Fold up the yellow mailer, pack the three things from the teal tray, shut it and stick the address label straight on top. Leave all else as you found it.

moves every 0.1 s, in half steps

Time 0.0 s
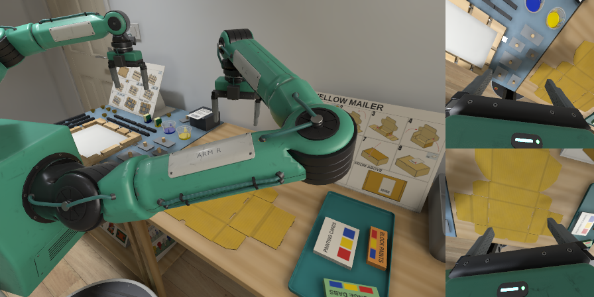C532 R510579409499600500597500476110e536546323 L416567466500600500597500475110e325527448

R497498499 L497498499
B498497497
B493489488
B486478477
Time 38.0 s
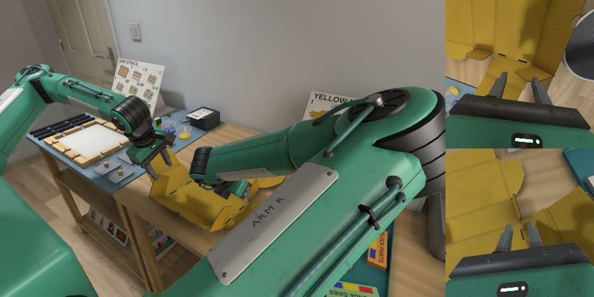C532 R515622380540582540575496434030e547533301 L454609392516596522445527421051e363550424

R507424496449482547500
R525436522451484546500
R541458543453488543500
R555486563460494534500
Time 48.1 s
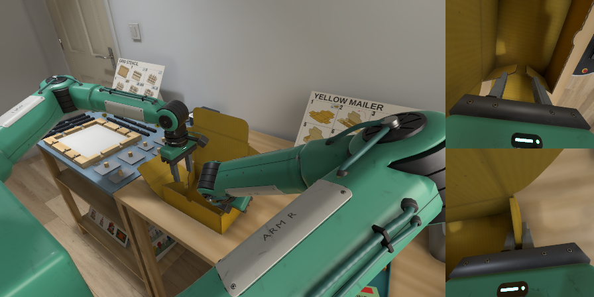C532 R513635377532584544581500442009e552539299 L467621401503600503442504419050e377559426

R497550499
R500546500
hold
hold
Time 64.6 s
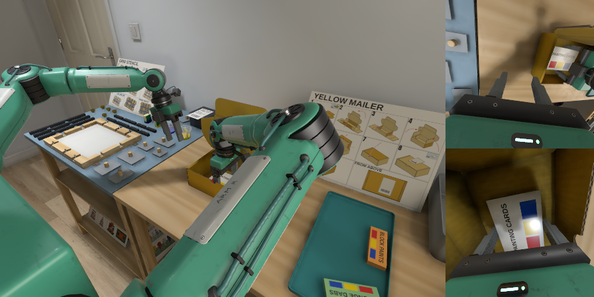C532 R502638408500600500441500419089e532547327 L457605434522596485578473444051e354550423

hold
hold
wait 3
R502498496
hold
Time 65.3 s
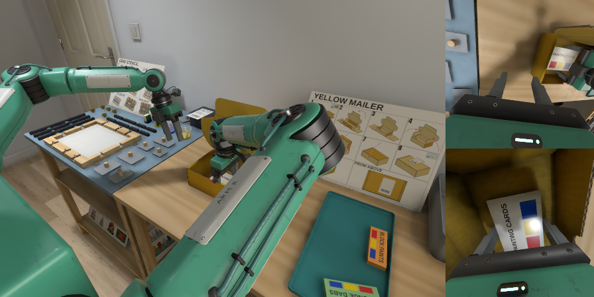C532 R502638408500600500441500419089e532547327 L457605434522596485578473444051e354550423

hold
hold
R499498498499500498510
R499498498499500498508
hold
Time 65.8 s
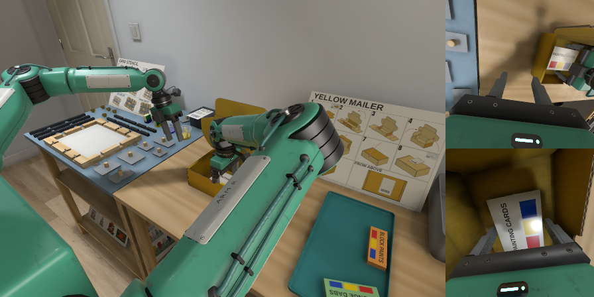C532 R502638408500600499441499419099e532547327 L457605434522596485578473444051e354550423

hold
R501492497
R500460496
R499424494
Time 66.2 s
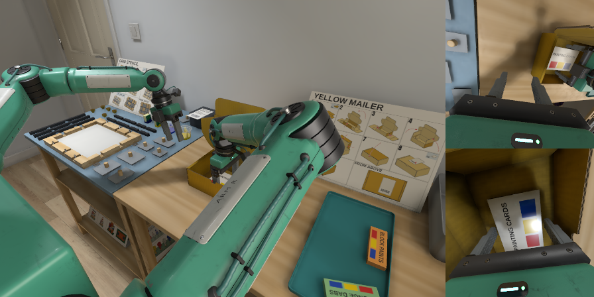C532 R502635407501600499441499419097e532545327 L457606434522596485578473444051e354550423

R498406492
R498410489
R508428474
R526446454500502500500e524464455
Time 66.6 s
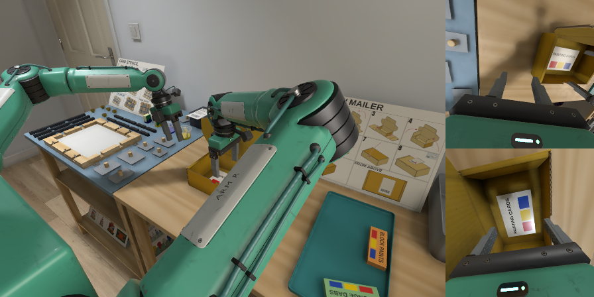C532 R503617405501600499441500419097e533536321 L457605434522596485578473444051e354550423

R556470431501514502500e543470436
R583486417501526502500e557482421
R596496411500532500500e559488412
R597496410498534501500e552492412
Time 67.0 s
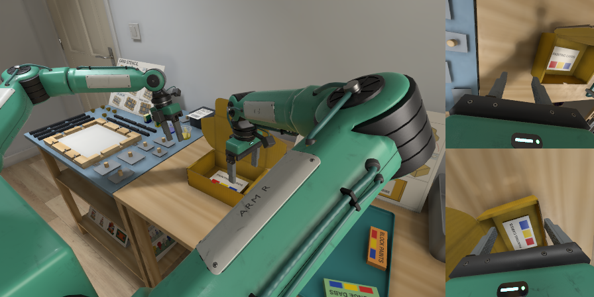C532 R518613389500600500429500430097e544530303 L458605434522596485578473444051e354550423

R595494414498534501500e546494411
R598494414500536500500e551514408
R601494420499540498500e551528410
R606498424497546499500e548542414
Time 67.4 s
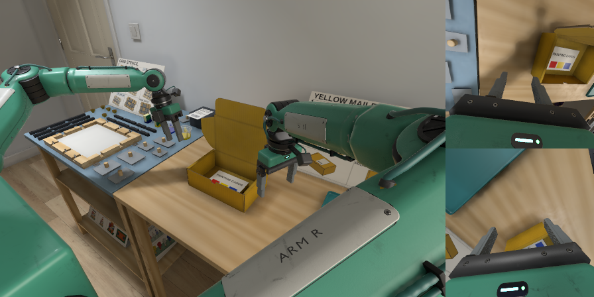C532 R539612371500600500412500452097e555531282 L457605434522596485578473444051e354550423

R611498432500552500500e540542424
R614498442500556500500e529534433
R615498446500560500500e525540445
R616498445499562498500e520536452
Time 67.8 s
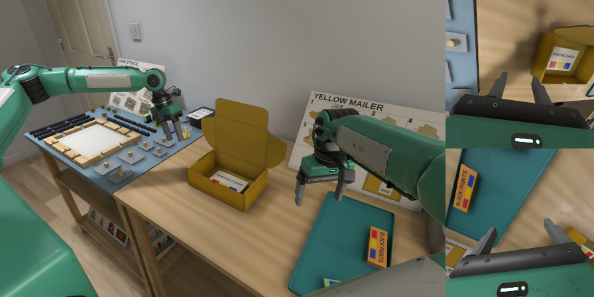C532 R564612358499600500400499492097e563540266 L457605434522596485578473444051e354550423

R616498445499562498500
R616498448499560498500e513534468
R616498448500560500500
R606498451500558500500
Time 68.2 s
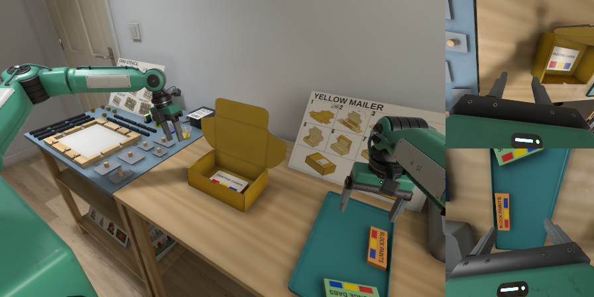C532 R590612347499600500407499537097e566547257 L458605434522596485578473444051e354550423

R566496469499536498500
R522498489
hold
hold
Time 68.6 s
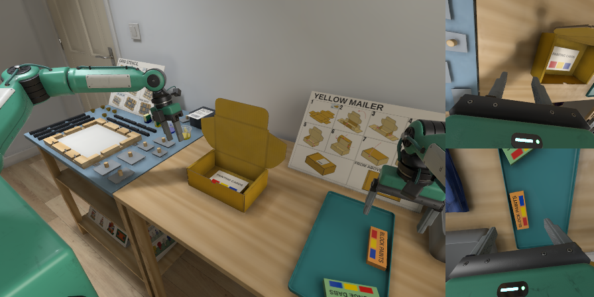C532 R599612343499600499414499551097e566548256 L458605434522596485578473444051e354550423

R496498500502500499500
hold
R497514499500500500460
R496544498500500500460
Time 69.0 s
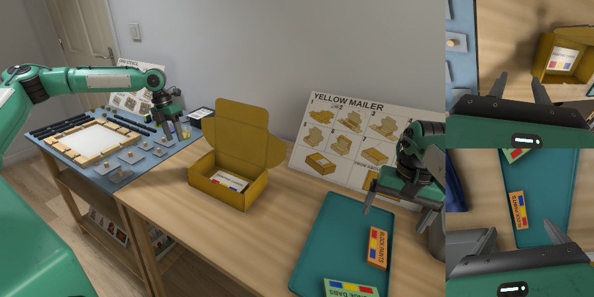C532 R599613343499600500414499551094e566548256 L458605434522596485578473444051e354550423

R495568499500500500460
R495572499
R495566499
R496558498e504518514
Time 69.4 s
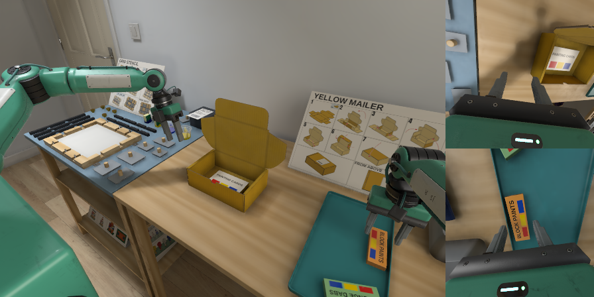C532 R598629343499600499414499552054e568554256 L458605434522596485578474444051e354550423

R499546498
R497534499
R497520499
R499508498
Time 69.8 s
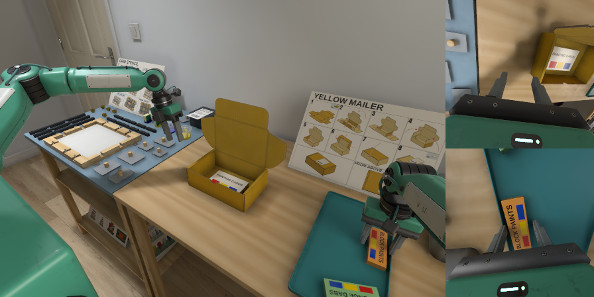C532 R598636343499600500414500552054e568556258 L458605434522596485578473444051e354550423

hold
hold
hold
R501504497500500500477
R502504496
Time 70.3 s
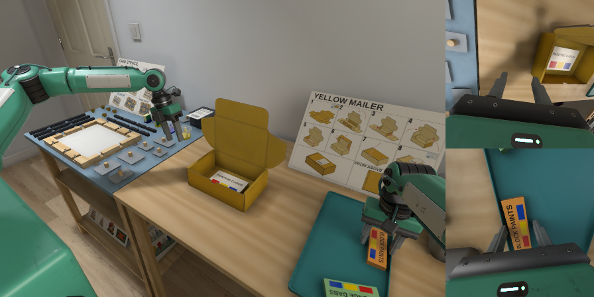C532 R598636343500600499414501552050e568556258 L457605434522596485578473444051e354550423

R502504496
hold
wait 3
R501486497
R497462499501498502500
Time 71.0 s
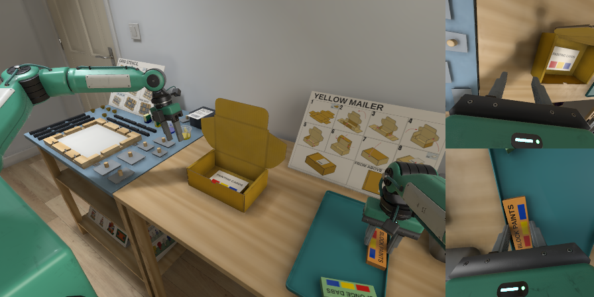C532 R598636342500600499414500552039e568556257 L458605434522596485578473444051e354550423

R473426509501484502500
R444406523500468500500
R413418537499450498500e491462520
R394446546497438499500e490468534
